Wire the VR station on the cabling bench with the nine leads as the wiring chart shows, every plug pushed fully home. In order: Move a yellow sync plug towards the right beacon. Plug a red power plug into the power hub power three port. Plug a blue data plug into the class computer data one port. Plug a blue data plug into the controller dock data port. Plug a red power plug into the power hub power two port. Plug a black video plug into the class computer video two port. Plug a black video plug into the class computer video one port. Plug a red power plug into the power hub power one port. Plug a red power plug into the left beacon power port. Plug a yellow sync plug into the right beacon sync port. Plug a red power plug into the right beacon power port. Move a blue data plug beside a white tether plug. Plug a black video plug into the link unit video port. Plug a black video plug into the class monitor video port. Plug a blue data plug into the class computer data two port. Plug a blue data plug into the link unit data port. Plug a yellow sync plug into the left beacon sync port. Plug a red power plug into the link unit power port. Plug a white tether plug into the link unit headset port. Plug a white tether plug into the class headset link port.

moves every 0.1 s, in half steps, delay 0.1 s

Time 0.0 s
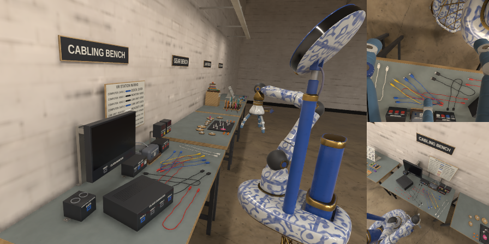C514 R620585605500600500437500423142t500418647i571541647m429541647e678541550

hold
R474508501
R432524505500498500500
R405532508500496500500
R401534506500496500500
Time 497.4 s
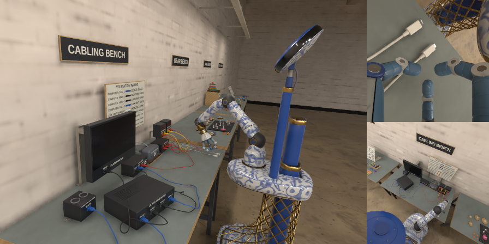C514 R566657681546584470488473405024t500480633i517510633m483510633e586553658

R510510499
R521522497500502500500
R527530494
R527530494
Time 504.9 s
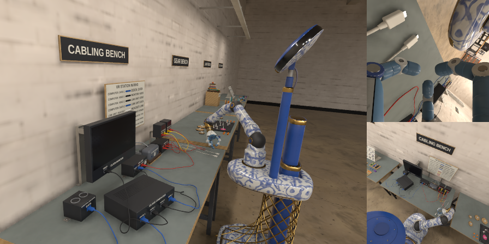C514 R570650681519563425500424435025t500479633i517510632m483510632e606565681

R480490505529498482500
R477498504529496482500
R479508503531496483500
R483514502531498483500
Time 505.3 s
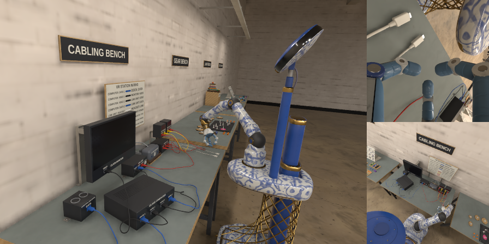C514 R566649683530575441492441420024t500480632i517510632m483510632e600559673

R492518500531498483500
R497522497529496485500
R499520496528496486500
R502518496525498489500
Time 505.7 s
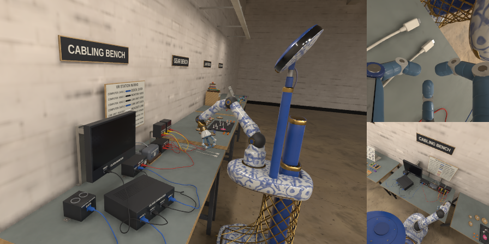C514 R565654683540582460488461409024t500480632i517510632m483510632e593556667

R503516495517498492500
R504514496510500493500
R503508497
hold
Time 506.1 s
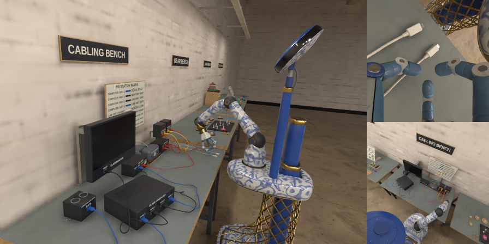C514 R565657682545584469486473405024t500480632i517510632m483510632e590555664

R500500500
hold
R501502499
R512510492
R523520487500498500500
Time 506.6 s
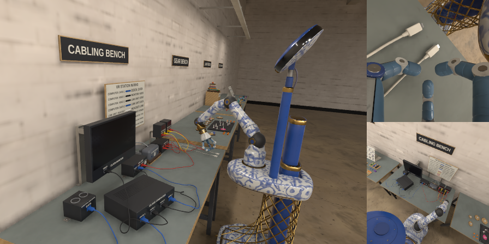C514 R566658682545584470486473405024t500480632i517510632m483510632e590555663

R531528483
R531530483
R519526488
R507524496
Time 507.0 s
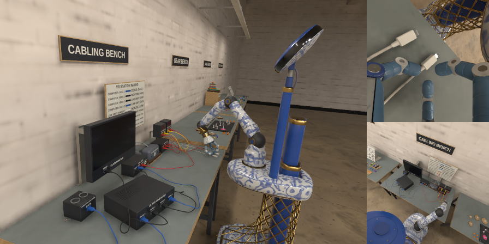C514 R572664678546584470487473405024t500480632i517510632m483510632e591554664

R500520500
R500518500
R500514500
R500510500
